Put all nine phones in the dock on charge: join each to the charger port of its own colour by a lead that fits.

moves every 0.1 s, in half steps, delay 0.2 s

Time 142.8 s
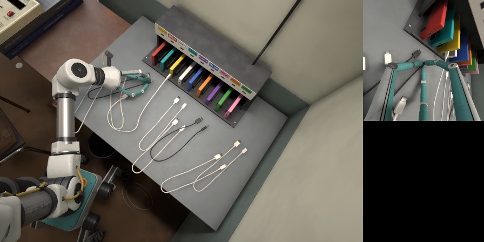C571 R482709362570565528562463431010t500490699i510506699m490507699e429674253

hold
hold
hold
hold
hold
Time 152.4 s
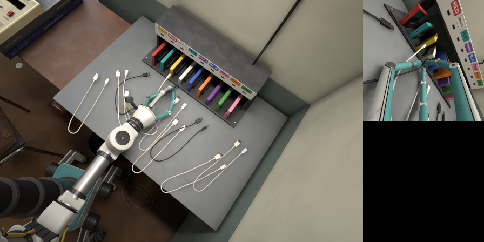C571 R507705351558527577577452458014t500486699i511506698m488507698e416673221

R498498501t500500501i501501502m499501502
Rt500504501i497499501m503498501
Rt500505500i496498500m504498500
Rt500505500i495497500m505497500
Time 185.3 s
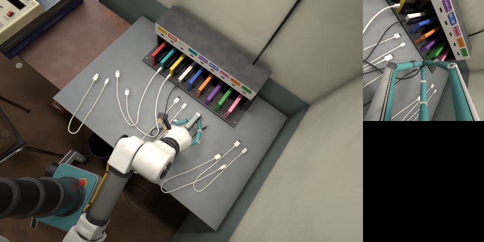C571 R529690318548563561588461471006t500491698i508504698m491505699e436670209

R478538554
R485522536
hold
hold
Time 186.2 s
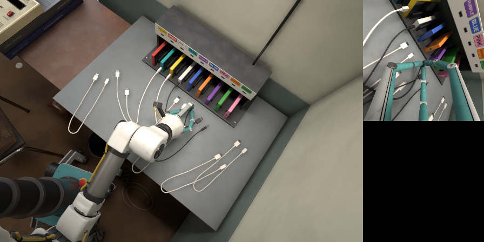C571 R526699329548563561588461471006t500491698i508504698m491505699e432673219

hold
hold
R501508504
R504520507
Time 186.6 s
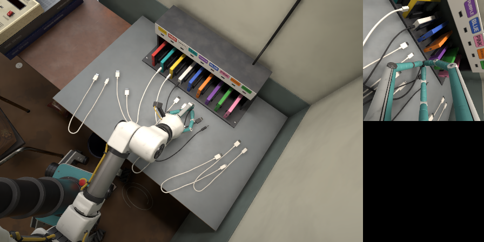C571 R526699329548563561588461471005t500491698i508504698m492505698e432673219

R505534511
R506540513
R505538509
R504530507t500505499i499499500m505494498
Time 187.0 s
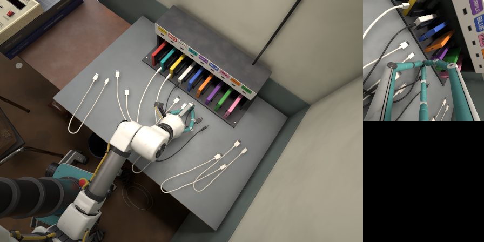C571 R527703331548563560588461471005t500491698i508504698m492505698e432673220

R501518504t500502499m502498499
Rt500499500i501500500m499500500
Rt500499500i501501500m499501500
Rt500498500i502501500m498501500
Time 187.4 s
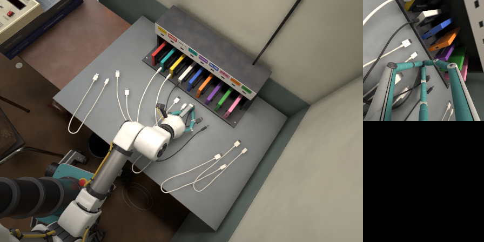C571 R528707332548563561588461471006t500490698i508504699m492506699e431673221

Rt500498500i502502500m498501500
Rt500494500i506504500m495502500
Rt500490500i509506500m491504500
Rt500491501
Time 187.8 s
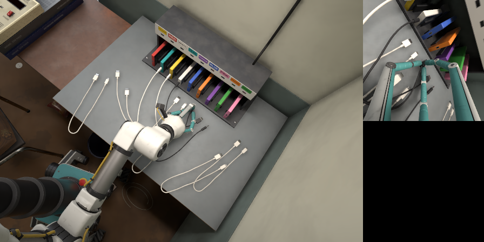C571 R528708332548563561588461471012t500487698i511505699m489507699e431673221

Ri505503501m495503501
Rt500497501
R498498499t500497501
Rt500497501m499500500
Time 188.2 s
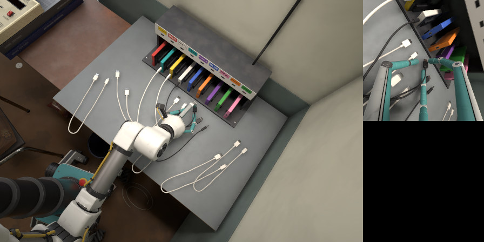C571 R528708332548563561587461471031t500479699i520511699m481511699e431673221

R498498499t500497501
R498496499t500497501
R498494499t500496501
R498492499
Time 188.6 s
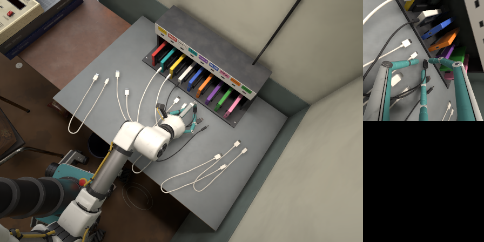C571 R528707331548563561587461471032t500478699i520511700m480511699e431673221

R498488501
R498484501
Rt500501500
hold
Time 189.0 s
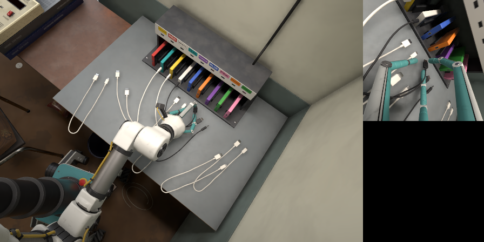C571 R527706331548563560588461471035t500474700i520511700m480511699e432673221

Rt500502499
hold
hold
R499494490
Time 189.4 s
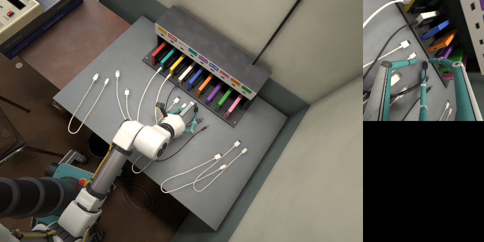C571 R528706332548563561588461471034t500476700i520511700m480511699e432673221

R503490480
R506488469
R506486465
R507484458
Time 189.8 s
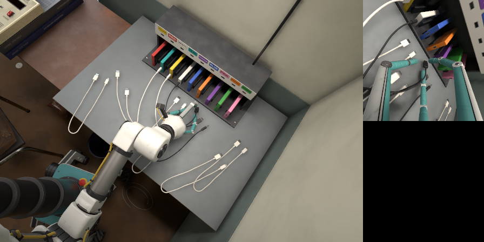C571 R528705329548563561588461471033t500477699i520511700m480511699e432673219

R507482454e515488452
R505480453
R505478453
R504472455
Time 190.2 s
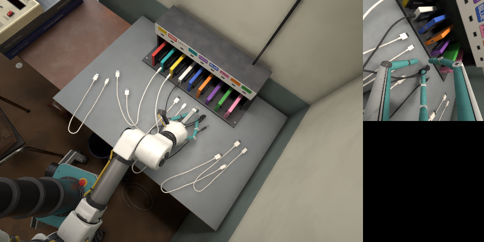C571 R529703324548563561588461471033t500477699i520511700m480511699e433672215

R500466458
R496456466
R492446473
R489440483
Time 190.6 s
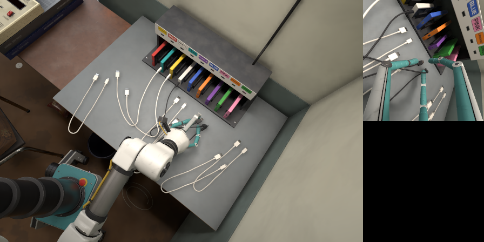C571 R530698316548563561588461471033t500477699i520511700m480511699e434669206

R486440489
R490454495
hold
R496488499
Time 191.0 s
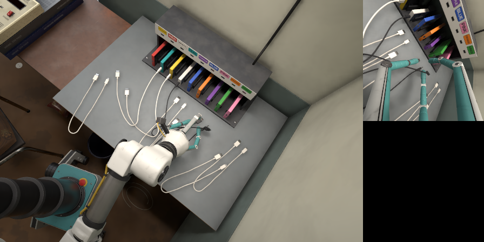C571 R528690314548563561588461471033t500477699i520511700m480511699e435669204

hold
hold
hold
hold
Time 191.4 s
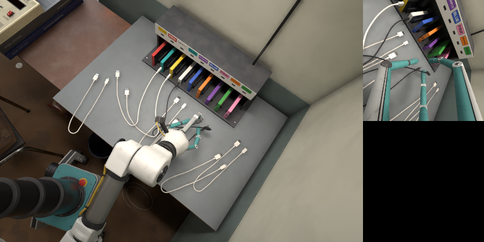C571 R528688313548563561588461471033t500477699i520511700m480511699e435668204

hold
R498498501
R499498502
hold
hold
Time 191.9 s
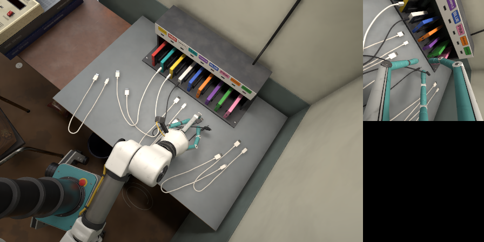C571 R528688314548563561588461471033t500477699i520511700m480511699e435668204

hold
hold
R501504498
R507512494
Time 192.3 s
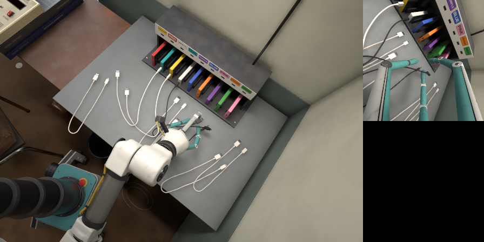C571 R528688314548563561588461471033t500477699i520511700m480511699e435669204

R511522488497500503500
R516528485490500507500
R521534486483498511500
R523538487475498516500
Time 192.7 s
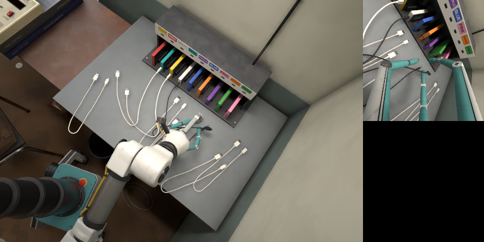C571 R529690313548564560588462471033t500477699i520511700m480511699e436668204

R524538489470500519500e589488518
R522536491465500523500e596486530
R520532496462500526500e603484545
R516528499460500528500e604482557
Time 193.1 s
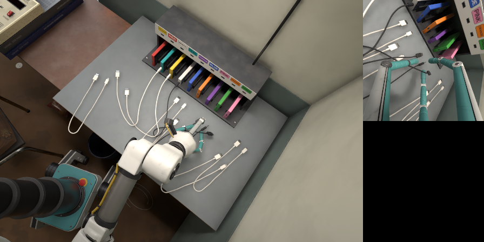C571 R533698310541575551591466476033t500477699i520511700m480511699e448667206

R511524503458500529500
R509518503458500529500
R507512504456500528500
R506508500458500527500
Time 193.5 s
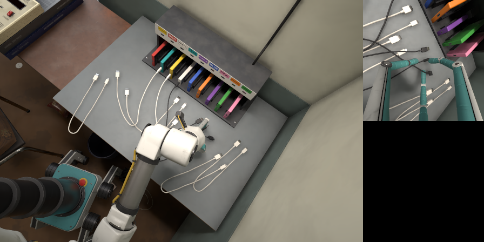C571 R535703309530588536595475482033t500477699i520511700m480511699e460665212

R505502494460500526500
R502498487465500523500
R500492479472500519500e553470539
R498490473477500515500e546470514
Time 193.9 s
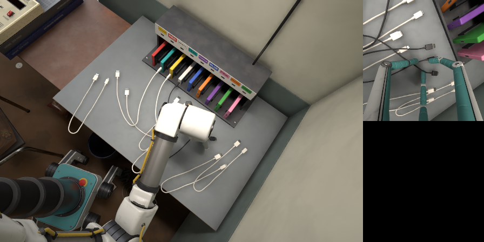C571 R535706308514598512598488487033t500477699i520511700m480511699e476660227

R498486471484500511500e538472495
R496484472490500507500e531476485
Re521482486
hold
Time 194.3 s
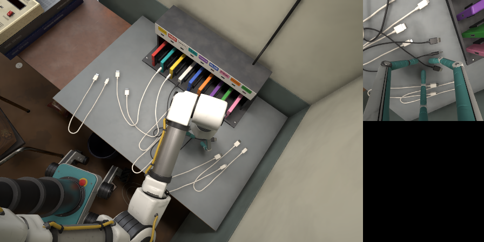C571 R535706304506600501599494488033t500477699i520511700m480511699e481657229

R496494495
hold
hold
hold
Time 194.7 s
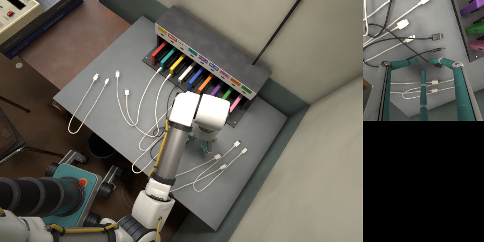C571 R534704301504600499599496488033t500477699i520511700m480511699e484655227

R498498499
hold
R497498497
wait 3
R498488499e510492497
R498476499e519484492
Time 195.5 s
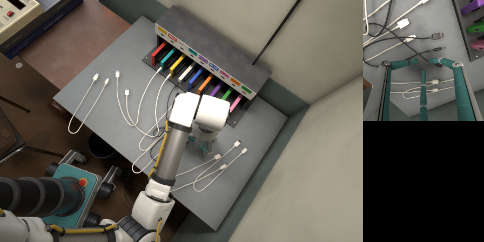C571 R534704301504600499599496488033t500477699i520511700m480511699e483655226

R496462499e531472487
R494452502e541462482
R489442505e547456482
R482438509t500502500i497499500m502499500e547452482
